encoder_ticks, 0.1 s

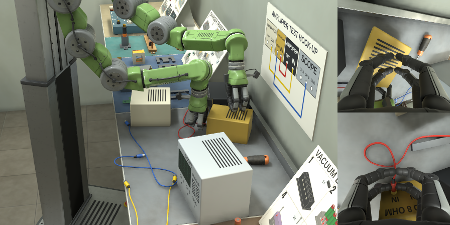R joints -20 13 14 71 147 117 74, 504 -12 34, -1 12 -99, 5 99 12, 0, tips 18 -2 130, 18 11 130, -18 10 130, -18 -12 129. L joints -14 33 16 49 160 105 -82, 651 -3 125, 13 -27 -95, 42 -86 30, 3, tips 18 11 144, 18 -8 145, -18 -8 144, -18 10 144. Torso joints 794. Base. Camera 806 -1637 1014, -22 84 -49, 97 25 0
1820,2190,2206,2857,3726,3385,2889,0,18,-2,130,18,11,130,-18,10,130,-18,-12,129,1888,2427,2233,2604,3867,3246,1110,3,18,11,144,18,-8,145,-18,-8,144,-18,10,144,794,0,0,2048

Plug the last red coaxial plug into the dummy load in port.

1819,2186,2207,2861,3725,3386,2890,0,18,-4,126,18,3,123,-18,3,124,-18,-3,123,1888,2425,2234,2605,3867,3247,1110,0,18,-16,128,18,27,119,-18,26,119,-18,-25,120,795,0,0,2048
